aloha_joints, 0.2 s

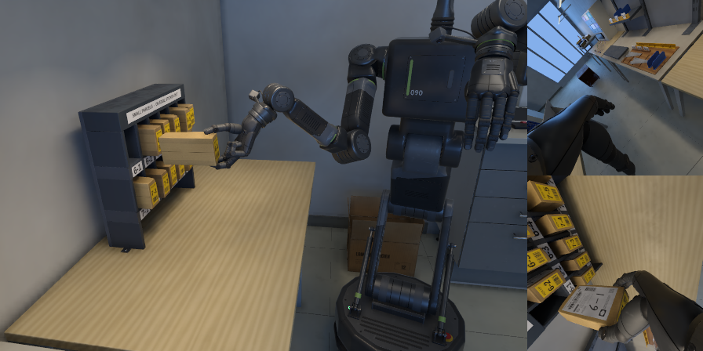R joints 44 -6 32 97 -35 -80 173, 565 -498 1103, 77 -64 -7, -12 -4 -99, 75, tips 16 3 124, 23 93 125, 6 93 125, -10 43 56, -22 42 51. L joints 96 27 -74 88 -118 90 -123, 567 94 1202, 0 0 -100, -100 0 0, 96, tips 15 12 123, 21 -106 124, 4 -106 125, -13 -107 122, -28 -104 102. Torso joints 382. Base. Camera 1326 36 1412, -82 -41 -40, -44 90 -3
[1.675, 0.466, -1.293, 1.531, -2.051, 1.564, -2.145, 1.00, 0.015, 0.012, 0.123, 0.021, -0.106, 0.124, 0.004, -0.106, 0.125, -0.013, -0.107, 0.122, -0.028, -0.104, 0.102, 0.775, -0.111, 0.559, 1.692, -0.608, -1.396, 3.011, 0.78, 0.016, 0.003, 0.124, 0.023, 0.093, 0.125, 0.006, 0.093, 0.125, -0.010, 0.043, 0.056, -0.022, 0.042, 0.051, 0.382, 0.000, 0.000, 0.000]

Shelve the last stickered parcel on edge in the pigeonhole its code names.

[1.675, 0.467, -1.292, 1.533, -2.051, 1.565, -2.143, 1.00, 0.015, 0.012, 0.123, 0.021, -0.106, 0.124, 0.004, -0.106, 0.125, -0.013, -0.107, 0.122, -0.028, -0.104, 0.102, 0.822, -0.106, 0.641, 1.637, -0.545, -1.282, 3.009, 0.63, 0.016, 0.025, 0.123, 0.023, 0.080, 0.125, 0.005, 0.081, 0.124, -0.010, 0.042, 0.057, -0.021, 0.041, 0.052, 0.383, 0.000, 0.000, 0.000]
